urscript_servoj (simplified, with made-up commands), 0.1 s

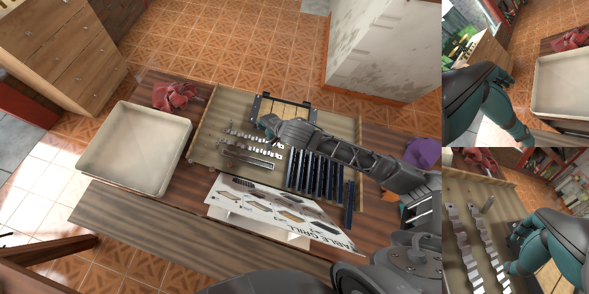R joints 18 65 -39 127 28 -67 50, 470 -273 953, 4 -7 -100, 100 8 3, 41, tips 15 19 124, 24 75 125, 7 75 125, -10 40 66. L joints 1 66 37 120 72 -98 15, 422 476 1227, 0 0 -100, -100 0 0, 96, tips 15 12 123, 21 -106 124, 4 -106 125, -13 -107 122. Torso joints 503. Base. Head -15 68. Camera 215 -15 1562, 36 -10 -93, -26 -97 0
right: servoj([0.3165, 1.1262, -0.6734, 2.2223, 0.4931, -1.1705, 0.8671])
right: rq_move(147)
right: set_thumb([0.015, 0.019, 0.124])
right: set_index([0.024, 0.075, 0.125])
right: set_middle([0.007, 0.075, 0.125])
right: set_ring([-0.010, 0.040, 0.066])
left: servoj([0.0218, 1.1479, 0.6395, 2.1023, 1.2624, -1.7169, 0.2561])
left: rq_move(0)
left: set_thumb([0.015, 0.012, 0.123])
left: set_index([0.021, -0.106, 0.124])
left: set_middle([0.004, -0.106, 0.125])
left: set_ring([-0.013, -0.107, 0.122])
set_torso([0.503])
set_base([0.000, 0.000, 0.0000])
set_head([-0.2608, 1.1866])

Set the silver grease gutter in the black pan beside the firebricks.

right: servoj([0.2997, 1.0361, -0.6915, 2.2797, 0.3679, -1.3532, 1.0399])
